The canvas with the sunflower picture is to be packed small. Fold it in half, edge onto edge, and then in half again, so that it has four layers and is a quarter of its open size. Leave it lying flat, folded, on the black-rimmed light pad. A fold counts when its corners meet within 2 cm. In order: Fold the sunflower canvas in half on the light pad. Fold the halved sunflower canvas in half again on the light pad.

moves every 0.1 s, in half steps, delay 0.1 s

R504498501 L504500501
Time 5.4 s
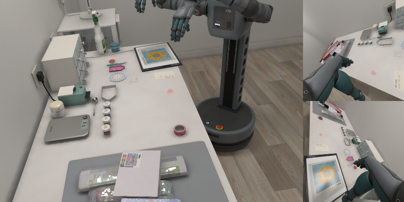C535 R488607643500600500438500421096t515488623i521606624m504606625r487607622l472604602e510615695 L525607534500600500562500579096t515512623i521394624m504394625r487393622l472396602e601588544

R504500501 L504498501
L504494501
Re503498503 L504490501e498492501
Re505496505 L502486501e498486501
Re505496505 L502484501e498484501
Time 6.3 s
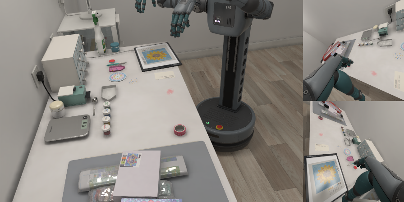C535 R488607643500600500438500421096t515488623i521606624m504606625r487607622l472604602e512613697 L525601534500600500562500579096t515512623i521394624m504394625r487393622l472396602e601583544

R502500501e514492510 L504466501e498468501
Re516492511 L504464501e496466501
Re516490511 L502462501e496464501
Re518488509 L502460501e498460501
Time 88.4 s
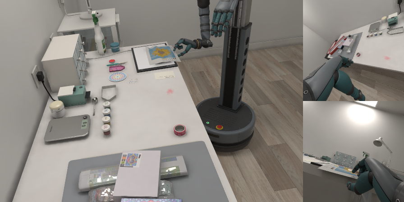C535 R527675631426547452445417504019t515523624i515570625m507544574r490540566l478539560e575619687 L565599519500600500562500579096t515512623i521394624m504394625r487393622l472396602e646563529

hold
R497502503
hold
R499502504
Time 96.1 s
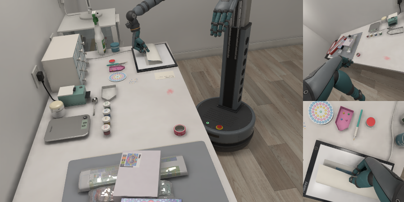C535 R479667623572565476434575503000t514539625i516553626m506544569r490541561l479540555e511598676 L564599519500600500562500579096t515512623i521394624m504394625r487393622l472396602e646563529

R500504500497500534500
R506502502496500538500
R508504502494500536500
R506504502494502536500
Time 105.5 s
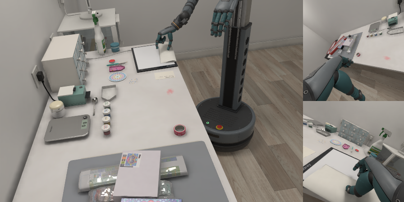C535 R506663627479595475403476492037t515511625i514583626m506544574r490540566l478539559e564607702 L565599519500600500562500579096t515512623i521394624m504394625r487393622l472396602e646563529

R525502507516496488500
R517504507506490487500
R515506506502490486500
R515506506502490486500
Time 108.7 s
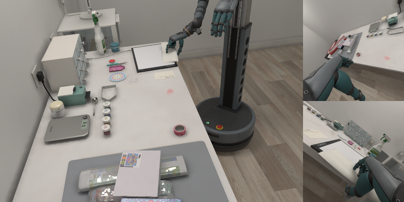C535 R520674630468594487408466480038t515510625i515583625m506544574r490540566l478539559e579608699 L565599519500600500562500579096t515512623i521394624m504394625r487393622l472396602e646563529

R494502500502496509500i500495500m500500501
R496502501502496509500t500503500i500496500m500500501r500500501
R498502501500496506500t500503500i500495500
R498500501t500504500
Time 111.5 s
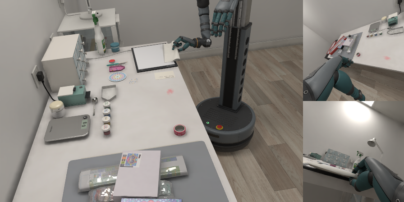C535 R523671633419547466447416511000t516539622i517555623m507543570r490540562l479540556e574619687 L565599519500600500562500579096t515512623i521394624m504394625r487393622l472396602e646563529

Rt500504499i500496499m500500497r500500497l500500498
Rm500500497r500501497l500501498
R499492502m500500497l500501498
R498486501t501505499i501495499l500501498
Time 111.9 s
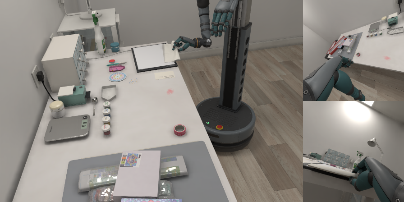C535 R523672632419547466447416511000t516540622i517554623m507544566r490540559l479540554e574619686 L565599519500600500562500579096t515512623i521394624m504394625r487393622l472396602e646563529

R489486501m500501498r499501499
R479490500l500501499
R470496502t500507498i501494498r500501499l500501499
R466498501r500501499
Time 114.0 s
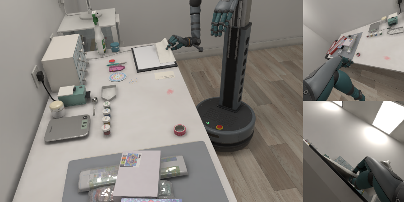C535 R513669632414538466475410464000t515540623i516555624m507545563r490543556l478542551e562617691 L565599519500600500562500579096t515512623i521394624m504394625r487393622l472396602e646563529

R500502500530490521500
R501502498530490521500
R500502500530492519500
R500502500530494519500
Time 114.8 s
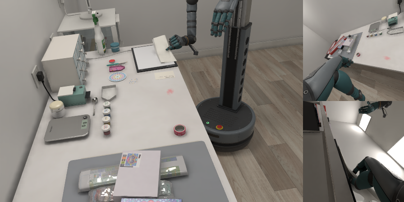C535 R512670632409526469506434425000t516540623i516555624m507545563r490543556l478542551e558613695 L565599519500600500562500579096t515512623i521394624m504394625r487393622l472396602e646563529

R501500498533494515500
R501502496533494515500
R501500496533496515500
R501500498534496514500
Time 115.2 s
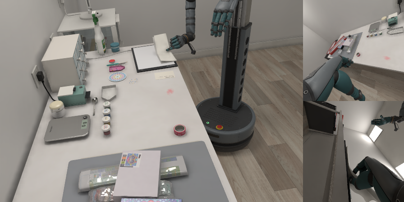C535 R512670631407522471517457412000t516540623i516555624m507545563r490543556l478542551e556610699 L565599519500600500562500579096t515512623i521394624m504394625r487393622l472396602e646563529

R501500496534496514500
R503500497532496511500
R501500498521498508500
Re508498502
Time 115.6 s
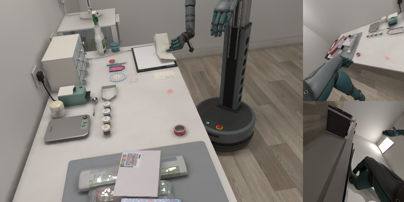C535 R512669630405519474523482404000t515540623i516555624m507545563r490543556l478542551e557607702 L565599519500600500562500579096t515512623i521394624m504394625r487393622l472396602e646563529

hold
hold
hold
hold
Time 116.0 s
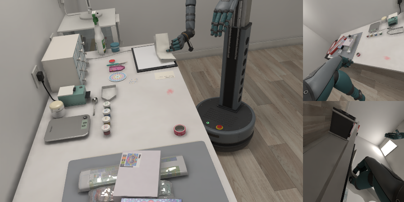C535 R512669630405519474524486404000t515540623i516555624m507545563r490543556l478542551e558607702 L565599519500600500562500579096t515512623i521394624m504394625r487393622l472396602e646563529

hold
hold
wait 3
Re485498500
Re471496500
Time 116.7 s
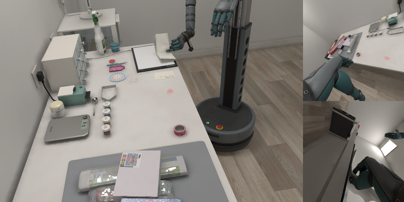C535 R512669630405519474524486404000t515540623i516555625m507545563r490543556l478542551e558607702 L565599519500600500562500579096t515512623i521394624m504394625r487393622l472396602e646563529

Re466496497
Re464496496
R502500501510500503500
R502498499525498507500
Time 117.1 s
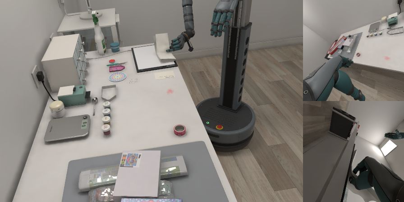C535 R512670630405519474524487404000t515540623i516555624m507545563r490543556l478542551e550606702 L565599519500600500562500579096t515512623i521394624m504394625r487393622l472396602e646563529

R501498496533496507500
R502500494536496506500e499486510
R501500496538496506500
R501498496538496506500
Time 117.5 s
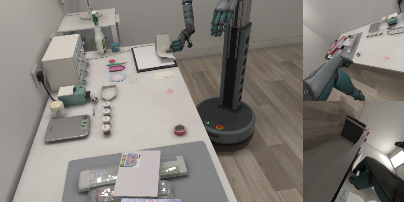C535 R512669629405520477526512404000t515540623i516555625m507545563r490543556l478542551e550603704 L565599519500600500562500579096t515512623i521394624m504394625r487393622l472396602e646563529

R501500496538496504500
R501500496537496502500
R502498494537496502500t501508497
R500498494537494502500e515504498
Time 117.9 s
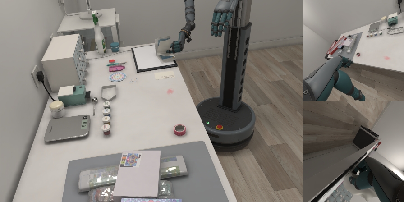C535 R512669628405523480528539412000t515540623i516555625m507545563r490543556l478542551e555602706 L565599519500600500562500579096t515512623i521394624m504394625r487393622l472396602e646563529

R500496494537492500500
R499498496538494498500
R501500496538494498500
R501500498537492496500
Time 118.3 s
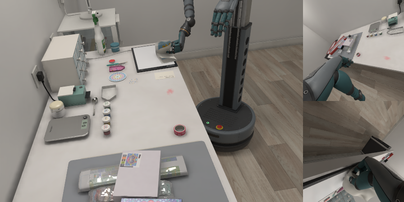C535 R512669626406529483532562428000t515540623i516555624m507545563r490543556l478542551e553602705 L565599519500600500562500579096t515512623i521394624m504394625r487393622l472396602e646563529

R501500498537490494500
R501500498536488491500
R501500498534486489500
R501498498534486489500
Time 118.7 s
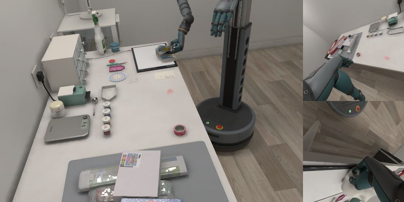C535 R512669625409537484540577451000t515540623i516554624m507545563r490543556l478542551e540602701 L565599519500600500562500579096t515512623i521394624m504394625r487393622l472396602e646563529

R500498500525490492500
hold
hold
R502500501500500500500
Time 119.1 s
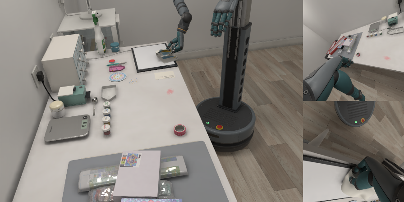C535 R512669625411544484546581465000t515540623i516554624m507545563r490543556l478542551e534602697 L565599519500600500562500579096t515512623i521394624m504394625r487393622l472396602e646563529

hold
hold
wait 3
R500498500513492497500
R498498499527486493500
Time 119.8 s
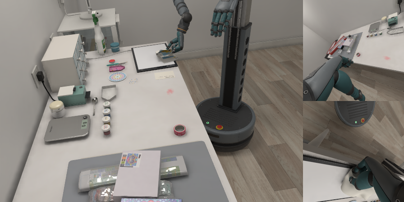C535 R512669625411544484546581465000t515540623i516554624m507545563r490543556l478542551e534602697 L565599519500600500562500579096t515512623i521394624m504394625r487393622l472396602e646563529

R498498499531484492500
R501496498531482492500
R501496498531482494500t501508498
R499498498531484494500t501507498i501493498
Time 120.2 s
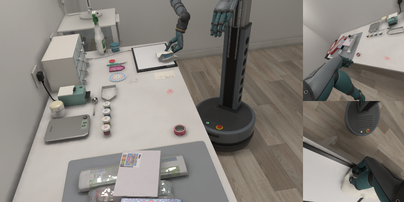C535 R512669624416552484553584490000t515540623i516554624m507545563r490543556l478542551e528604692 L565599519500600500562500579096t515512623i521394624m504394625r487393622l472396602e646563529

R499498498531484492500t501505499i501495499m500500502r500499502l500499501
R499498498531482492500t500499500i500499500m500497504r500498507l500499503
R499498498531482494500t500496501i500503501m499499509r500498506l501497506
R499500496531484494500t499495501i499505501m499500508l501498507
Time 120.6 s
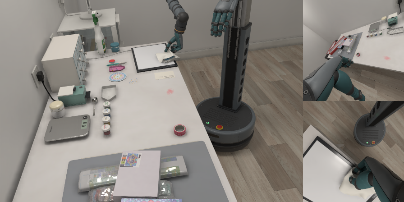C535 R511669623421559487557580517000t515539624i516554625m507544565r490542558l478541552e525607684 L565599519500600500562500579096t515512623i521394624m504394625r487393622l472396602e646563529

R499500496531484492500m500501506r500500502
R499500496531484492500t500497500r500500502
R499500496531484494500t500499500m500500502r500500502
R499500498529486493500r500500502l500500501
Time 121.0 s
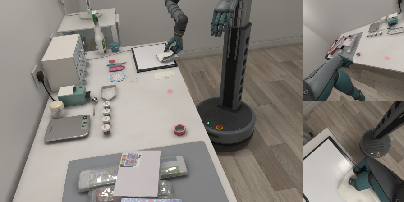C535 R511669622425566492557570543001t515535625i516558626m506543573r490541563l479539559e523611675 L565599519500600500562500579096t515512623i521394624m504394625r487393622l472396602e646563529

R500500500518490497500i500502500r500500502
R502500501
hold
hold
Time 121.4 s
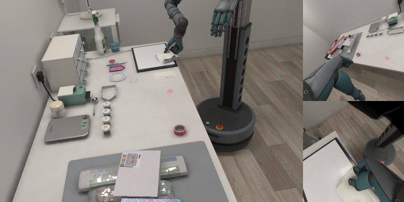C535 R511669622428569495555561557001t515534625i516559625m506544575r490541565l478539560e522613669 L565599519500600500562500579096t515512623i521394624m504394625r487393622l472396602e646563529

R501500498515500500500t500498500i499504500
R500502494529500500500t500497500i499505500
R501502490531500500500t500495500i499507500e486504432
R501502490531500500500t499495500i499506500e461478423
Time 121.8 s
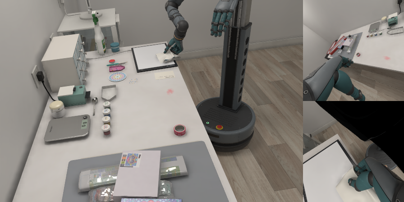C535 R511669621428569505555553565004t516533624i516560625m506544575r490541566l478539560e523614664 L565599519500600500562500579096t515512623i521394624m504394625r487393622l472396602e646563529

R498502493533500501500t499493499i499509500e457468417
R497504495533500501500t499494499i499509500e471472417
R497504495534500499500t499494500i498510501e488478424
R497504495530502496500i499511501e499482429
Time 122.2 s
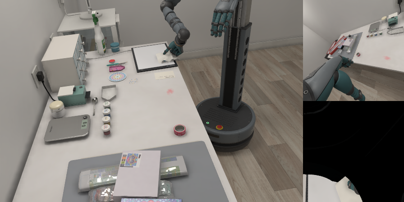C535 R510670620427564522554535577013t515526624i515565624m506544575r490541566l478539560e516609646 L565599519500600500562500579096t515512623i521394624m504394625r487393622l472396602e646563529

R501502496524508490500t500498501i499510502
R502500499517514482500t500497500i499512501m500500499e501490465
R504502501511516476500i499510501
R502502501508516473500t500495500i499511500e493484481
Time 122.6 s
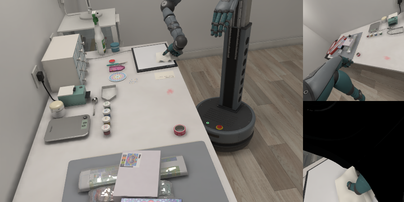C535 R510670619435565538562517577019t516524624i515572625m506544574r490541566l478539560e516606635 L565599519500600500562500579096t515512623i521394624m504394625r487393622l472396602e646563529

R503500503502514471500t499494500i499509500e487480488
R503500503497512474500
R501500504496508484500t499503500i500498500e492488500
Rt500510499i501490500m500500498r500500498l501501498
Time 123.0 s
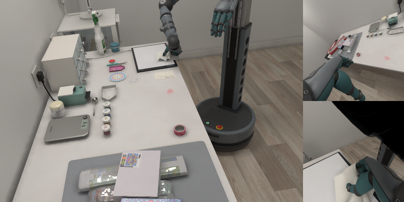C535 R512670619452576545571503571027t515519624i515579625m506544574r490541566l478539560e514603633 L565599519500600500562500579096t515512623i521394624m504394625r487393622l472396602e646563529

R501500502498500499500t501514498i502486499m500500497r500500497
Rm500500497l501500497
Rt500507499m500500497r500500497l501500497
Rt499502500i500498500m500500497r500500497
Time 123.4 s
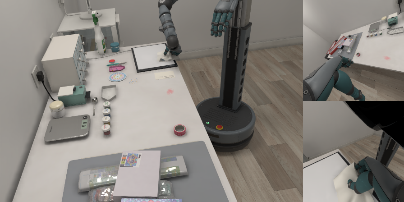C535 R512670620453577544571503570010t517531623i516567624m506544571r490541563l479539557e513602633 L565599519500600500562500579096t515512623i521394624m504394625r487393622l472396602e646563529

Rt498500501i499500501m500500497l500500498
Rt499499501i499501501m500500497r500501498l500500498
R501500502501500498500l500501499
R505500504502500492500t499496500i500503500m500500501r499500501l500500501e500496494
R507500506502500486500t499495500i500502500m500501504e494490492
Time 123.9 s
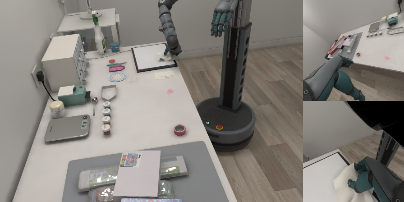C535 R512670620454577545571502570010t516530624i515568625m506544566r490541560l479540554e513602633 L565599519500600500562500579096t515512623i521394624m504394625r487393622l472396602e646563529

R505498505498500485500t498488501i499508501m500500505r500500502e490486497
R505498505494502486500t498493501i499502501m500500503r500500502l500500502
R504498507493504488500t498488500i500507500m500500502r500500502e490488507
R502498507493506490500t498494500i500500499m500500502r500500502l500500502
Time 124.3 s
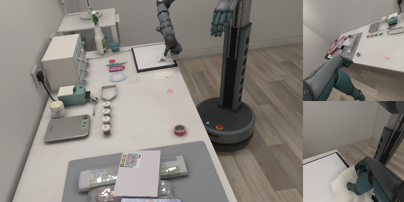C535 R513670621463582543572495570022t516522624i515574626m506544571r490541562l479539556e511599634 L565599519500600500562500579096t515512623i521394624m504394625r487393622l472396602e646563529

R503498505493506490500t498490500i500505500m500500502r500500502l500500502
R505498505491506487500t499494500i500502500m500500502r500500502
R505498505492506485500t499489500i500507500r500500502
R505498505492506485500t499494500i500504500m500500501l501500501
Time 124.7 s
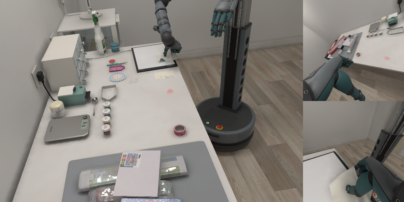C535 R514670621473588539574493567031t515514624i515576625m506544573r490541565l478539559e508597637 L565599519500600500562500579096t515512623i521394624m504394625r487393622l472396602e646563529

R502498507491506487500t499490499i500511500
R503496505491506487500t499487499i500513500
R503498505494504492500t499488499i500509500
R501500502t499492499i500502500
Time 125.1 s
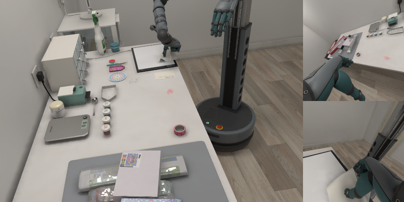C535 R515669622483592535576490564049t515502624i515589626m506544574r490541566l479539559e506596641 L565599519500600500562500579096t515512623i521394624m504394625r487393622l472396602e646563529

hold
Rt499499500
Rt499501501
R499500502t499503501
R497502503t499504501
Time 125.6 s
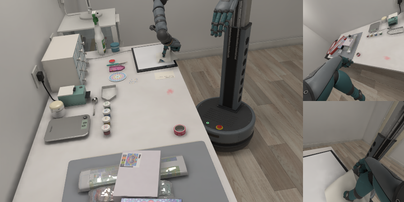C535 R515669622484593534576490564053t515498624i515589626m506544574r490541566l479539559e506596642 L565599519500600500562500579096t515512623i521394624m504394625r487393622l472396602e646563529

R488502507495500495500t499504500
R480500513490500491500t500504500
R472500517485500487500t500503500
R468500518481500484500t501502500
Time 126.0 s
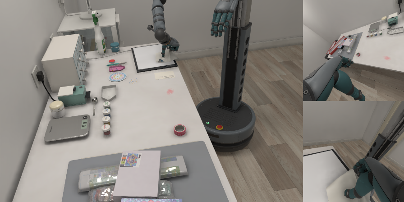C535 R513669623487594531576490564048t514503624i515589626m506544574r490541566l479539559e505595644 L565599519500600500562500579096t515512623i521394624m504394625r487393622l472396602e646563529

R466500519480500484500
R463502521480500484500t501501500
R463500521482500483500
R468500518482500483500
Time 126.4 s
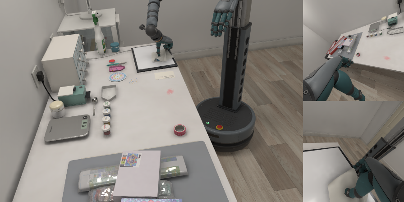C535 R505670626498599516575491566045t514506624i515589626m506544574r490541566l479539559e503592652 L565599519500600500562500579096t515512623i521394624m504394625r487393622l472396602e646563529

R471502515483500487500t501499500
R478502513486500490500
R489500509
hold
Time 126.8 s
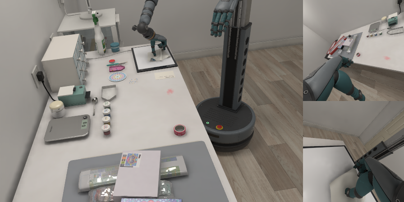C535 R499669628509600503574491567045t514506624i515589626m506544574r490541566l479539559e502590656 L565599519500600500562500579096t515512623i521394624m504394625r487393622l472396602e646563529

Rt502498501
R502502501
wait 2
R502498501t502498500
R502494501t502498499
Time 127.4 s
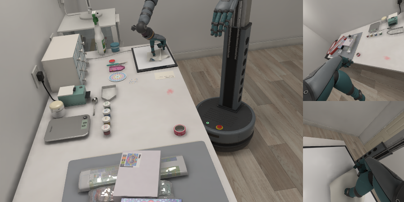C535 R498669629509600503574491567046t515505625i515589626m506544574r490541566l479539559e502590656 L565599519500600500562500579096t515512623i521394624m504394625r487393622l472396602e646563529

R503488503501502498500
R505480504
R507472504t500501500e492482506
R507468504t499501500
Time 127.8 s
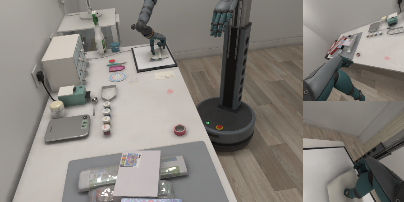C535 R499667629510599503574490567047t516504624i515589626m506544574r490541566l479539559e502589658 L564599519500600500562500579096t515512623i521394624m504394625r487393622l472396602e646563529

R503478503
hold
hold
hold
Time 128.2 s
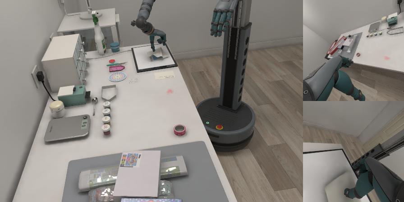C535 R499663629510599503574491566047t516504624i515589626m506544574r490541566l479539559e501586660 L565599519500600500562500579096t515512623i521394624m504394625r487393622l472396602e646563529

hold
hold
R504500501
hold
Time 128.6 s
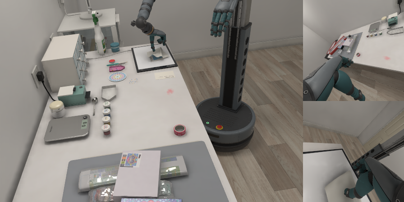C535 R499663629510599503574490566047t515505624i515589626m506544574r490541566l479539559e501586660 L565599519500600500562500579096t515512623i521394624m504394625r487393622l472396602e646563529

R504498501
R504498501
hold
hold
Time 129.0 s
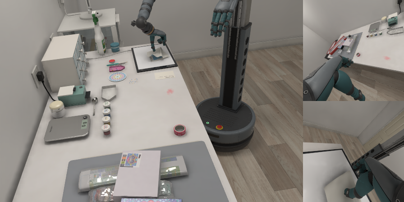C535 R500663629510599503574490567047t515505624i515589626m506544574r490541566l479539559e501586660 L565599519500600500562500579096t515512623i521394624m504394625r487393622l472396602e646563529

hold
hold
hold
R502486501
R502474501
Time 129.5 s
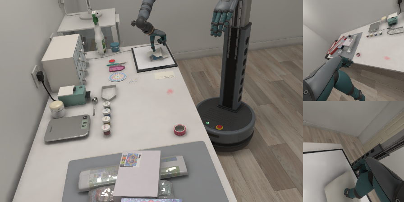C535 R500663629510599503574490566047t515505624i515589626m506544574r490541566l479539559e501586660 L565599519500600500562500579096t515512623i521394624m504394625r487393622l472396602e646563529

R502480501
hold
R502498501
hold
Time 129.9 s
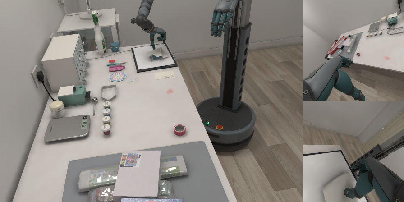C535 R500659629510599503574490566047t515505624i515589626m506544574r490541566l479539559e500584661 L565599519500600500562500579096t515512623i521394624m504394625r487393622l472396602e646563529

R502498499499500502500t500504500i500498500
R508494488497500512500t500506500i500496500
R514490473495502519500i500496500
R519488455496516515500t500505500i500496500
R520490441498530506500t500501500i500499500
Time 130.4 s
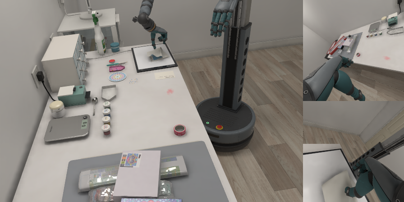C535 R500658626503600501575498566040t515509624i515585626m506544574r490541566l479539559e500583662 L564599519500600500562500579096t515512623i521394624m504394625r487393622l472396602e646563529

R518494443500536500500t500501500m500500499
R515496454500542500500t500501500i500498500m500500501
R511496476500568500500t500501500i500499500m500499500
R506498493500594500500i500499500m500500499l500500499
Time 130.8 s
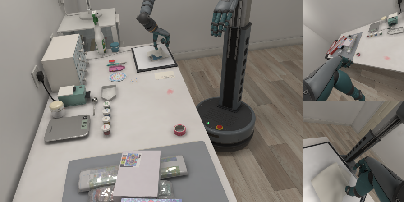C535 R504657614500600500590500544037t515511624i515584626m506544574r490541566l479539559e500585657 L564599519500600500562500579096t515512623i521394624m504394625r487393622l472396602e646563529

R501500502498604499500t500501500i500499500m500500499l500499500e505480570
R501500504498604499500l500500499
R501498502500604500500m500500501l500500501
R502498501500606500500i500499500
